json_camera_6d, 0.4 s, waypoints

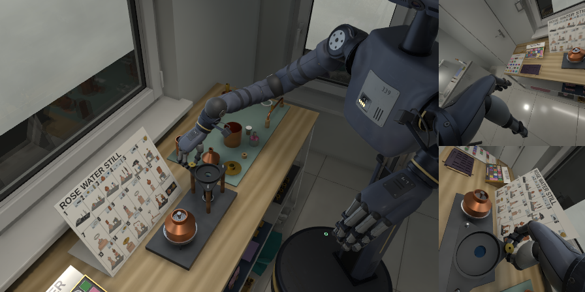R -97 62 1292, -1 75 66, -86 33 -39, 16, tips 12 31 124, 24 63 125, 6 62 125, -10 43 56, -22 42 51. L 272 147 679, -1 74 67, 94 -21 26, 96, tips 15 12 123, 21 -106 124, 4 -106 125, -13 -107 122, -28 -104 102. Base. Camera 1077, 2 -75 -66
{"right": {"position": [-0.097, 0.062, 1.292], "rotation": [0.509, 0.575, -0.641, -0.861, 0.327, -0.390], "gripper": 0.016, "thumb": [0.012, 0.031, 0.124], "index": [0.024, 0.063, 0.125], "middle": [0.006, 0.062, 0.125], "ring": [-0.010, 0.043, 0.056], "little": [-0.022, 0.042, 0.051]}, "left": {"position": [0.272, 0.147, 0.679], "rotation": [-0.334, -0.632, 0.699, 0.943, -0.213, 0.257], "gripper": 0.096, "thumb": [0.015, 0.012, 0.123], "index": [0.021, -0.106, 0.124], "middle": [0.004, -0.106, 0.125], "ring": [-0.013, -0.107, 0.122], "little": [-0.028, -0.104, 0.102]}, "base": [0.000, 0.000, 0.000]}

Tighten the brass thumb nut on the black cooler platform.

{"right": {"position": [-0.098, 0.062, 1.292], "rotation": [0.507, 0.576, -0.641, -0.862, 0.327, -0.388], "gripper": 0.025, "thumb": [0.012, 0.026, 0.124], "index": [0.024, 0.068, 0.125], "middle": [0.006, 0.067, 0.125], "ring": [-0.010, 0.042, 0.056], "little": [-0.021, 0.041, 0.052]}, "left": {"position": [0.272, 0.147, 0.679], "rotation": [-0.334, -0.632, 0.699, 0.943, -0.213, 0.257], "gripper": 0.096, "thumb": [0.015, 0.012, 0.123], "index": [0.021, -0.106, 0.124], "middle": [0.004, -0.106, 0.125], "ring": [-0.013, -0.107, 0.122], "little": [-0.028, -0.104, 0.102]}, "base": [0.000, 0.000, 0.000]}
